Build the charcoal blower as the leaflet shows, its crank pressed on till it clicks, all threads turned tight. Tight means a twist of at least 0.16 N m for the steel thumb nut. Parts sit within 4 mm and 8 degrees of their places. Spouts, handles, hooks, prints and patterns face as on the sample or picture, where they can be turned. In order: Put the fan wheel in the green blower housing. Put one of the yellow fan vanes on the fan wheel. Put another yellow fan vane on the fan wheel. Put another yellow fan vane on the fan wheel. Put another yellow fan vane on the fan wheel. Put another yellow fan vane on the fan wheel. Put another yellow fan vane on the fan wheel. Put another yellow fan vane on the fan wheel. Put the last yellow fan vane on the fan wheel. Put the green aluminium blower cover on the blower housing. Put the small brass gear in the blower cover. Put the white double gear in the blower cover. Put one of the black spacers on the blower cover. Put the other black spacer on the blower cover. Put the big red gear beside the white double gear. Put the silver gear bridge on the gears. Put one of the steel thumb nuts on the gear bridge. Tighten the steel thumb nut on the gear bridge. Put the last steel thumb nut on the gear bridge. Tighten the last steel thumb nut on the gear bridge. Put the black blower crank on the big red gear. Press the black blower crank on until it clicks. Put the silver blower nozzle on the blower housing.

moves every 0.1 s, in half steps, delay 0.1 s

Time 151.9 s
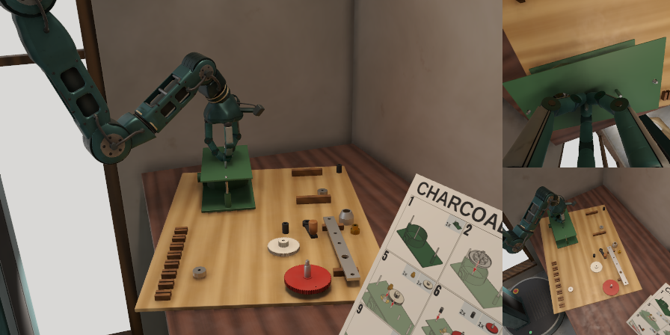C521 R477614563499600497434497425000t500492652i507504652m493504652e416586522

R500512498
R500510498
R500508500
hold
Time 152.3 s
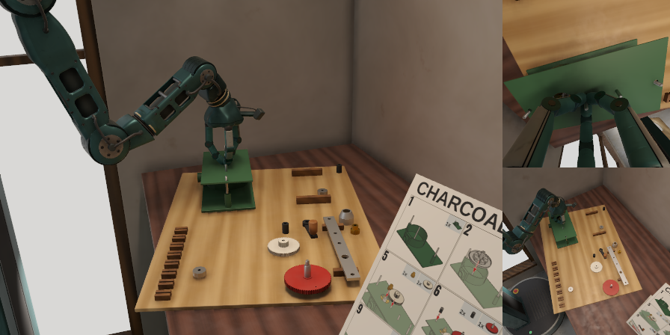C521 R477616563499600497434497425000t500492652i507504652m493504652e415587522

R500502498i476487481
hold
hold
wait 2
R502498498
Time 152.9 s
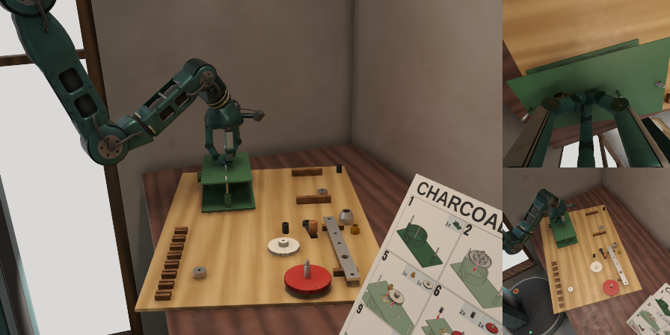C521 R477617563499600497434497425000t500492652i507504652m493504652e415587522

hold
R500498500
Ri476487482
R498498500
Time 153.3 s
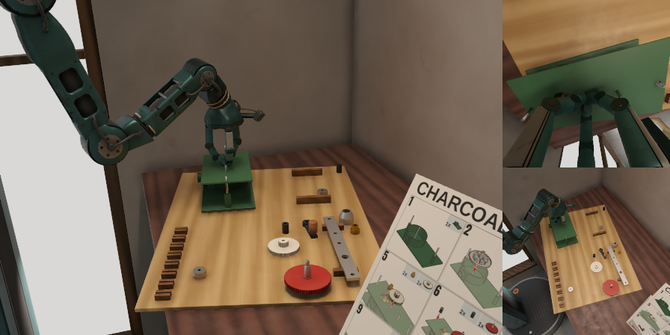C521 R477617563499600497434497425000t500492652i507504652m493504652e415587522

hold
R498498498i476487482m525485480
Ri475487481
R501498496i475487481
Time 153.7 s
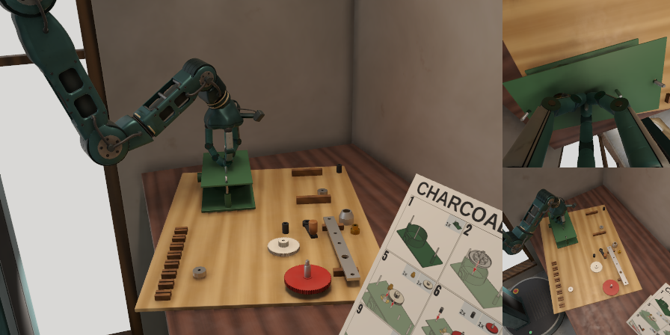C521 R477617563499600497434497425000t500492652i507504652m493504652e415587522

Ri475487481
R502498498i476487481
Ri476487481
R502498500i475487481
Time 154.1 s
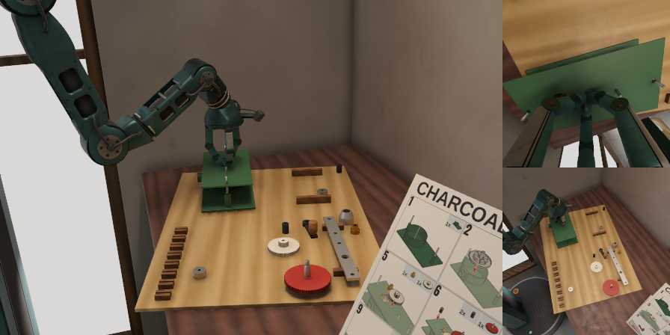C521 R477617563498600497434497425000t500492652i507504652m493504652e415587522

Ri475487481
R500498500i475487481
Ri475487481
Ri475487481
Ri475487481
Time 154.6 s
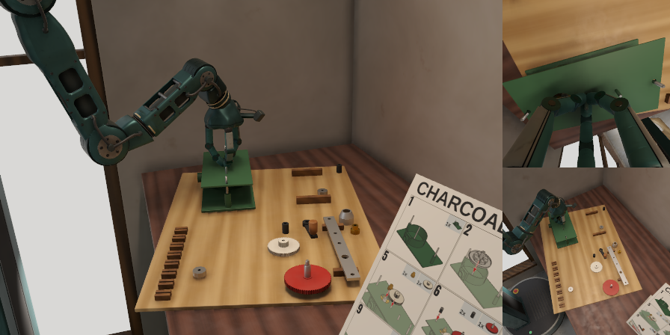C521 R477617563499600497434497425000t500492652i507504652m493504652e415587522

Ri475488481
Ri475488481
R500502500i475488481
R500506500i475488481
R500514500i475488481
R500520500t499519488i475488481
R500520500t499519488i475488481
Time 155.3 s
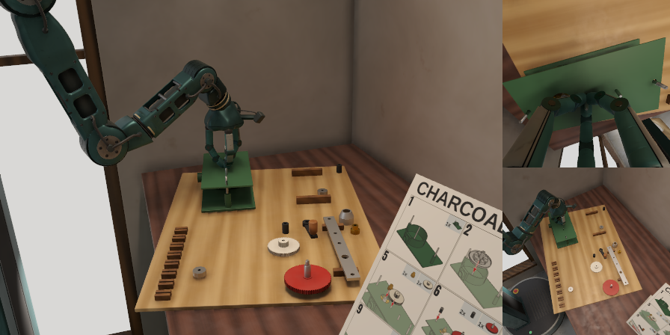C521 R477619563499600497434497425000t500492652i507504652m493504652e414587521

R500516500t499519488i475488481
R500512500t499519488i475488481
Rt499519488i475488481
Rt499519488i475488481
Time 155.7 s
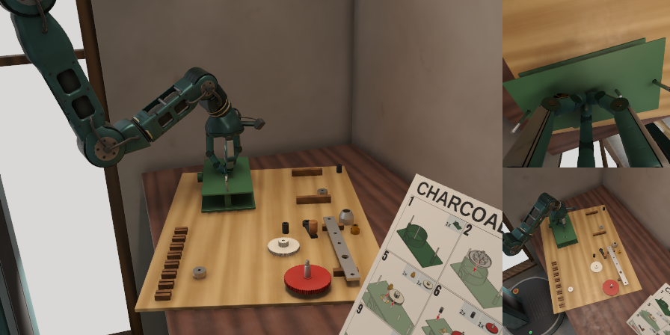C521 R477622563499600497434497425000t500492652i507504652m493504652e413587521

Rt499519488i475488481
Rt499519488i475488481
Rt499519488i475488481
R500502500t500514491i481490487m519488486
Rt500505497i493497496m507496496
R500500500t500499500i501500500m499500500
Rt500499500
Rt500499500i501501500m499501500
Rt500498500i502501500m498501500
